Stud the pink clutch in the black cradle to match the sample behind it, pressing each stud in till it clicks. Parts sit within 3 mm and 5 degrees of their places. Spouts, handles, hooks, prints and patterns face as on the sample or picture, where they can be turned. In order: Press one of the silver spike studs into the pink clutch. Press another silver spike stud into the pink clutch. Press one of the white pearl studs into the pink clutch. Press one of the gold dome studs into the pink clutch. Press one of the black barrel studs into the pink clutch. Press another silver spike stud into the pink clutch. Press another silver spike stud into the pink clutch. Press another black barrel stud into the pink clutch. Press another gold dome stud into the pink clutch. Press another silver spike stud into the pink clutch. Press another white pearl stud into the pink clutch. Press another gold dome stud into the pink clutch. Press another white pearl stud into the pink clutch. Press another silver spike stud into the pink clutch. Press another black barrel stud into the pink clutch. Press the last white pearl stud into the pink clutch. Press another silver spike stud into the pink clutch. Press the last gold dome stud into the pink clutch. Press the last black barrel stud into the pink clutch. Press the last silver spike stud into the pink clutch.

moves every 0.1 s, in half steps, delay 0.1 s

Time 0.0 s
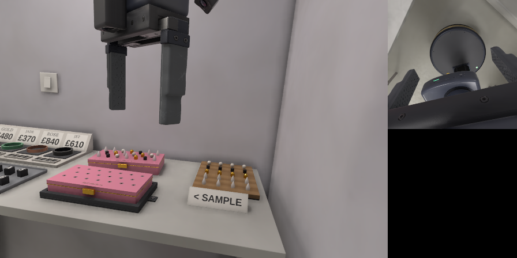C512 R479511313499600499568500427110e410438267

hold
B503499502
B513497507
B525495514
R505502503 B537493521
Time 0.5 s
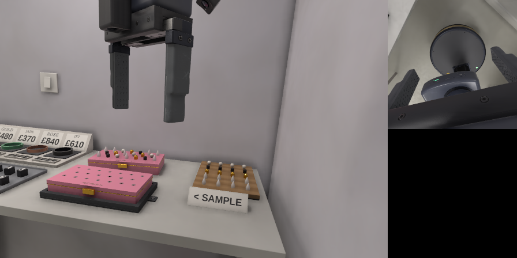C512 R481511315500600500569500428110e412438268

B546491527
B554489531
B558488533
B561488535
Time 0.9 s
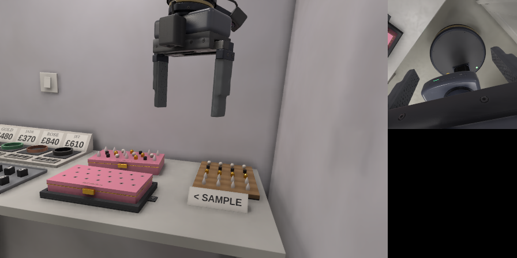C512 R494511334500600499575500434110e428438280

B561488536
B558489533
B553490530
B544492525
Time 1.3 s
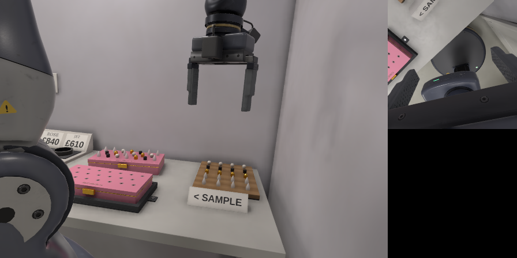C512 R509511358499600499582500442110e448438298

B534493520
B522495513
B510497506
hold
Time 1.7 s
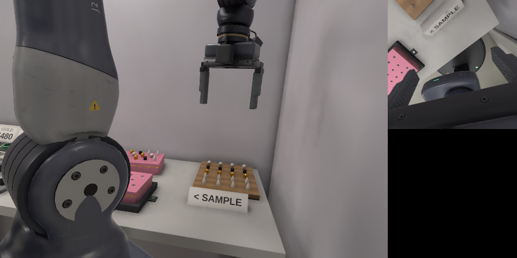C512 R514511371499600499585500447110e459438309

B496502498
B492503495
R500500500 B493503495
hold
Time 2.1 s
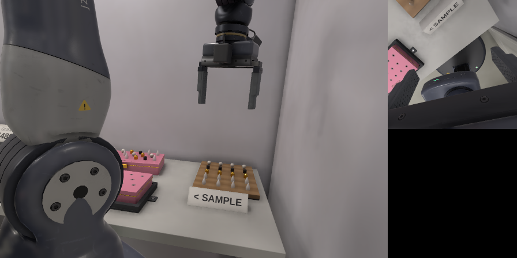C512 R513511368499600499584500446110e458438308

hold
hold
hold
hold
hold
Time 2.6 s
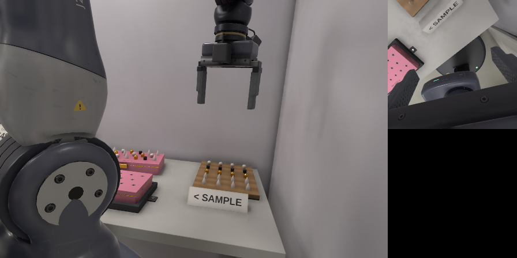C512 R513511368500600499584500446110e457438308

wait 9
B498501499
B495501497
B494501497
B496501498
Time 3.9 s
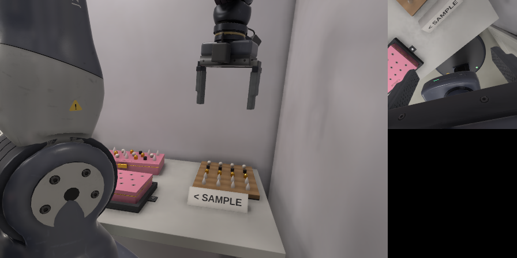C512 R512511367500600499584500445110e456438307

R500506504500498500460 B502500501
R500520513500490500460
R503540526500486500460
R497560538500484500460
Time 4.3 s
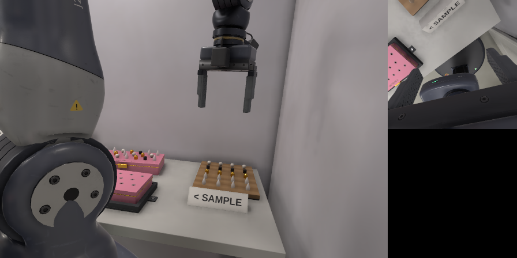C512 R512515369500600499586500449093e457438308

R496576548500484500460
R496584552500484500460
R497582554502486499460
R496580556502486499460
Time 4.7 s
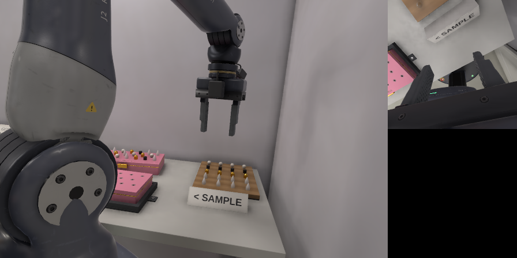C512 R511531380500600499592500460057e464438317

R496576561503484501500
R496572565503484501500
R496568568502486499500
R495564571502486499500
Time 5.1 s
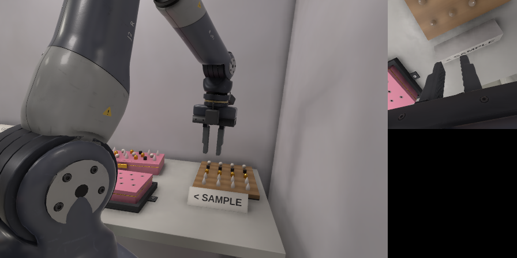C512 R510548394500600499596500471022e473442332

R495554564502484499500
R497536545502484499500
R496518527500488500500
R499506512
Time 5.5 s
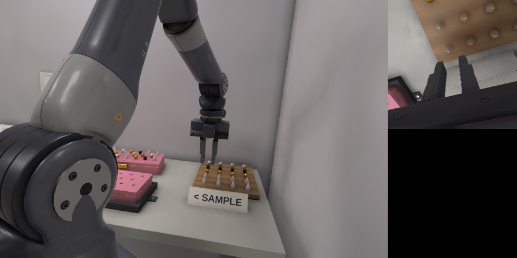C512 R509559406500600500598500482021e478449346

R501500502
R500500496503500501500
hold
hold
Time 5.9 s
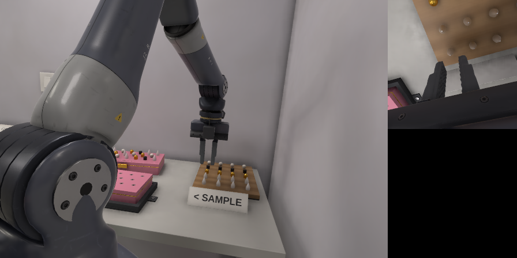C512 R509560407500600500599500483021e478450347

hold
hold
R501496497
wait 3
R499510498
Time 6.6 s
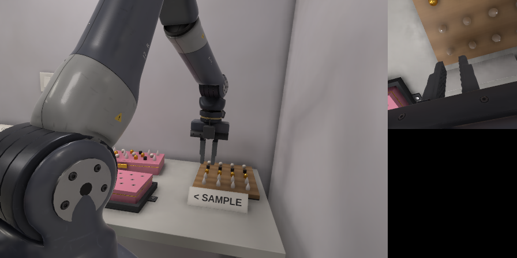C512 R509559407500600500599500483021e478449347

R496524497
R494544497
R494556497
R494550497
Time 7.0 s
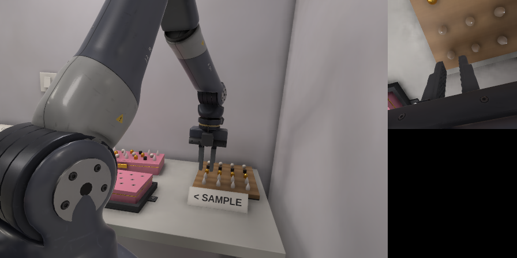C512 R508566406500600500599500483021e479451349

R497534499
R499524498
R501520497
R501510497
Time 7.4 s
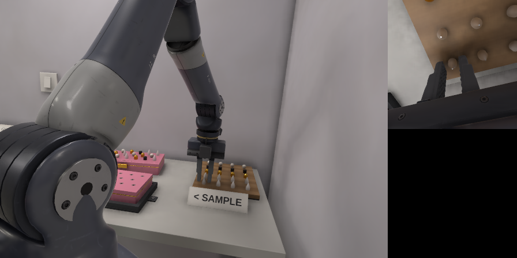C512 R508574406500600500599500483021e481454354

hold
hold
R499500498500500500478
hold
hold
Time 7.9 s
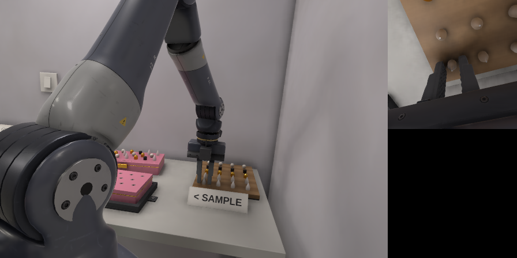C512 R508575406500600500599500483018e482455354

hold
R502494499
R502480499
R499460498
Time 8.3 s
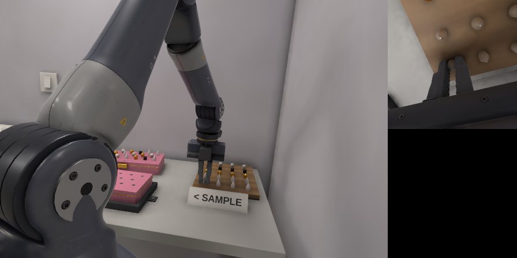C512 R508575406500600500599500483011e481455354

R494432497
R483414498
R452428499
R421456497
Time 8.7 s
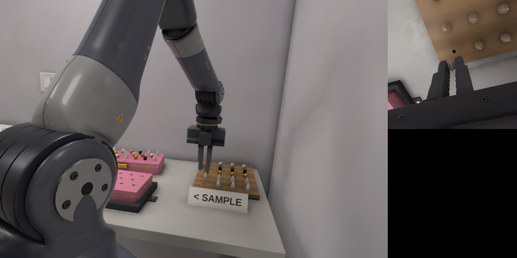C512 R506561406500600500599500483011e477449347

R401480496
R396494496
R396500496
R396500496
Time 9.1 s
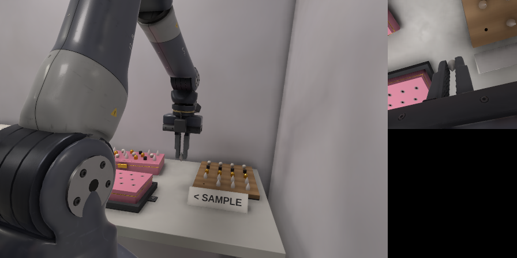C512 R486556406501600500599499483011e467445342

R397498498
R397498498
R396500496
R396500496
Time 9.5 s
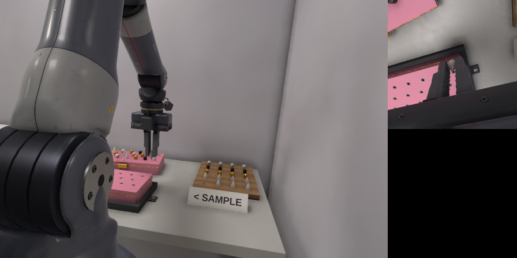C512 R463556405501600500599499483011e459444340

R396498496
R396498496
R399498497
R397500498
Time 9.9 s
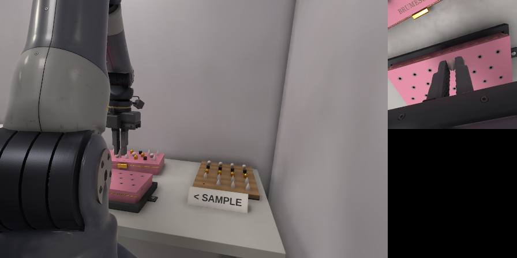C512 R440555405501600500599499483011e451444340

R399502497
R405504496499500503500
R428510497
R455514497
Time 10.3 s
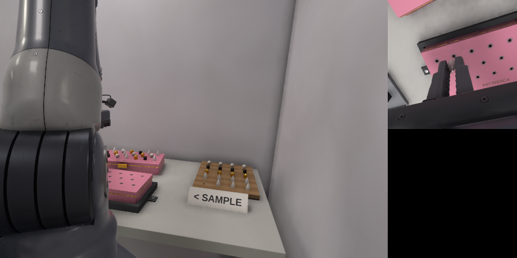C512 R418556404501600500599499483011e443446342

R480514497
R496512500
hold
hold
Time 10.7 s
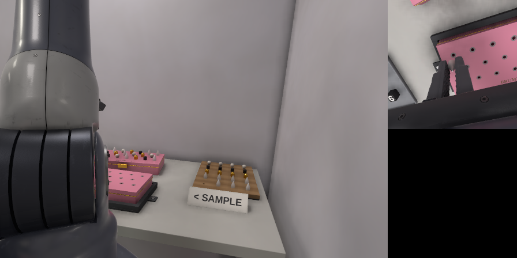C512 R412559404500600500599500483011e440447345

hold
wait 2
R503516496
R502532495
R502530495
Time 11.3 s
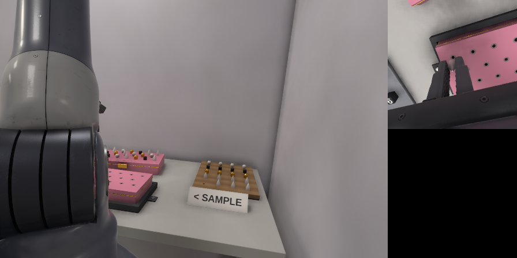C512 R412562404500600500599500483011e439448345

R501522497
R502520499
R502520499
R502518499
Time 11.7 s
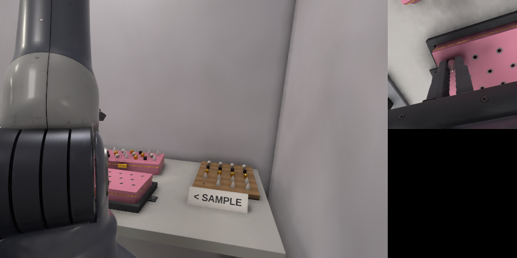C512 R412567403500600500599500483011e438450348

R502522499
R502524499
R502522499
R501510497
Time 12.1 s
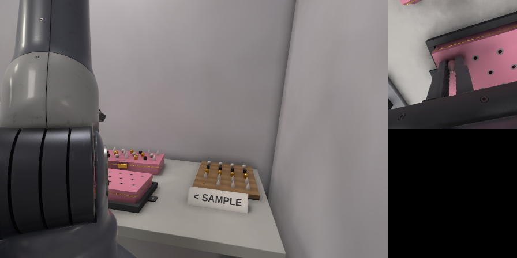C512 R412568404500600500599500483011e438450349

R501502497
R501498497
R501496497
hold
R502496499
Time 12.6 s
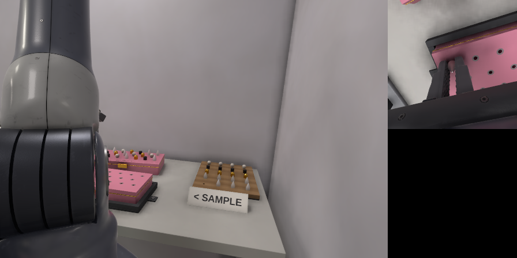C512 R412568403500600500599500483011e438450349

hold
hold
R502496499
R502494499
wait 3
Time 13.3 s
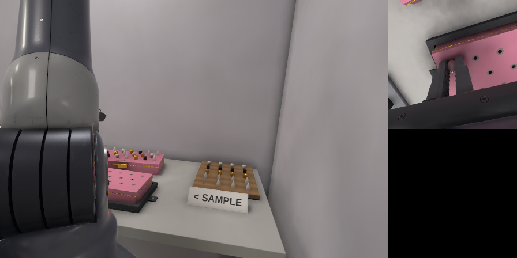C512 R412567404500600500599500483011e438450348

R501500497
R501504497500500500510
hold
hold
hold
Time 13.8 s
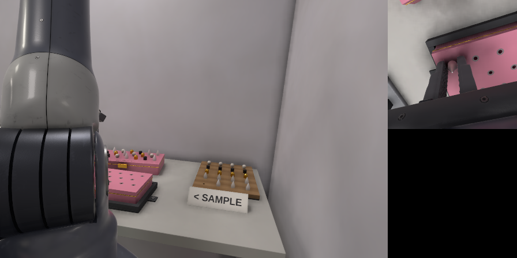C512 R412568403500600500599500483021e438450349

R502496499
R502478499
R506458499
R526448502
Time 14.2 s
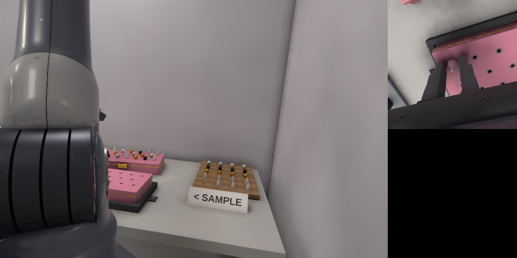C512 R412566404500600500599500483021e438449348

R552452504
R577472509
R595494513
R605504514
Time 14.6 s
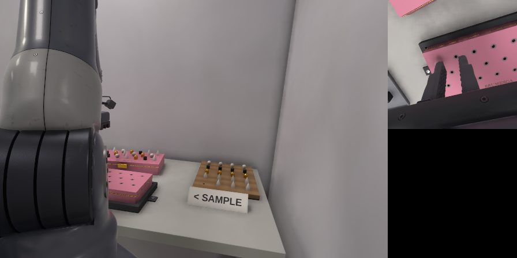C512 R422557405499600500599501483021e445446342

R604504512
R603504511
R603506511
R601506512501500497500
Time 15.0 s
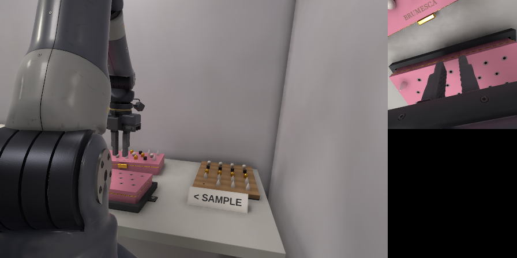C512 R445558408499600500599501483021e453445343

R604504512
R602504513
R602504513
R603504511
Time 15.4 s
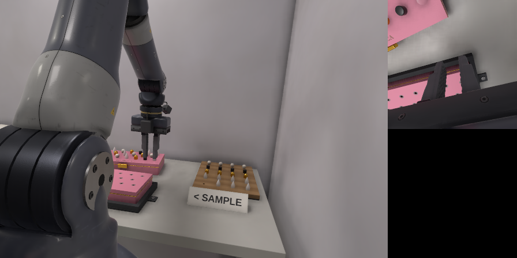C512 R467559411499600500599501483021e461447346

R603504511
R601504512
R601506512
R597516512
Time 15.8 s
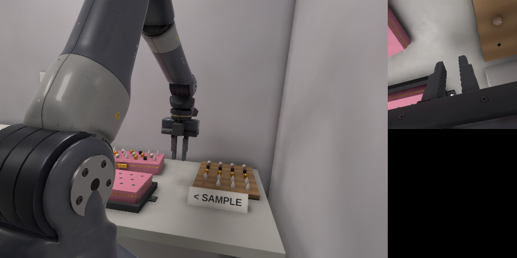C512 R489560414499600500599501483021e470450350

R589528509
R562532506
R536530504
R514518501
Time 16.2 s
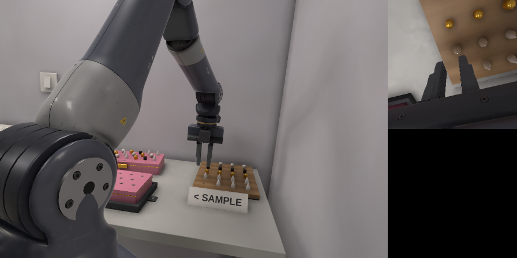C512 R508566417499600500599501483021e480455356

hold
hold
hold
hold
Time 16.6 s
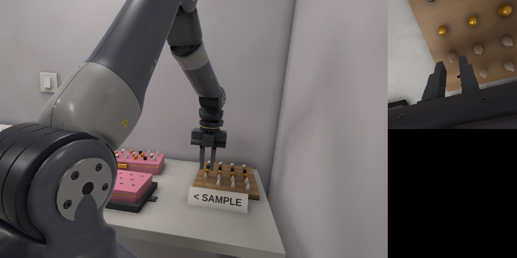C512 R510568417500600500599500483021e481457357

R499516498
R497532499
R497532499
R499524498
R501514497
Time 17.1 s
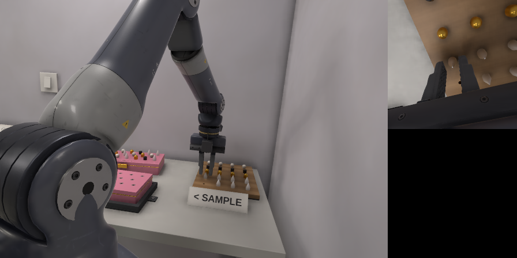C512 R509573417500600500599500483021e482459360

hold
hold
R499498498500500500479
hold
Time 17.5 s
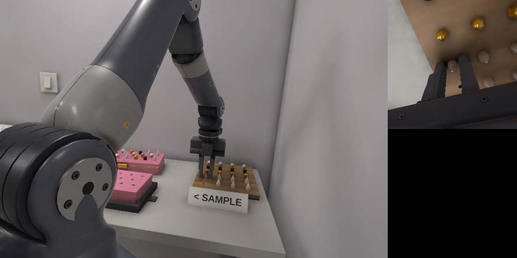C512 R509575417500600500599500483021e483460361

hold
hold
R501496497
R501478497
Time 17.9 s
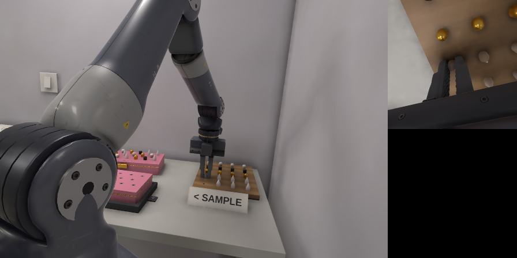C512 R509575417500600500599500483011e483460361

R498456496
R488430495
R472416494
R440434489
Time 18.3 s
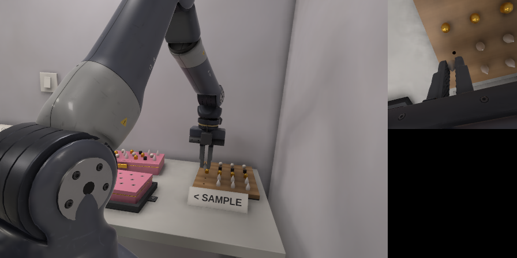C512 R508564417500600500599500483011e480456356

R412466484
R398488482
R395496481
R394498480
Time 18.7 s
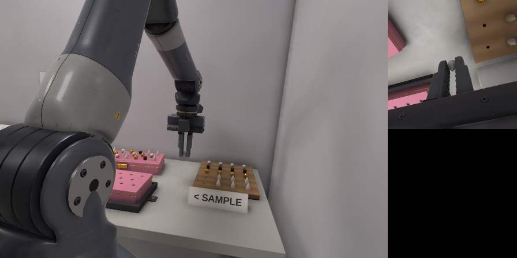C512 R488557414500600500599500483011e470449349

R395498481
R392500480
R392500480
R395498481
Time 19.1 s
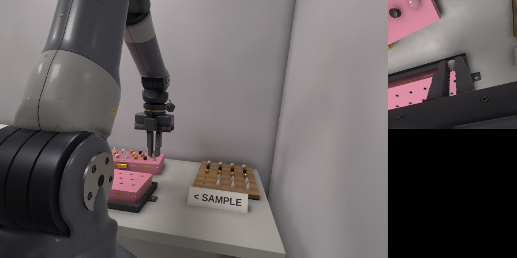C512 R465557410501600500599499483011e461446344

R395498481
R394500480
R394498480
R395500481
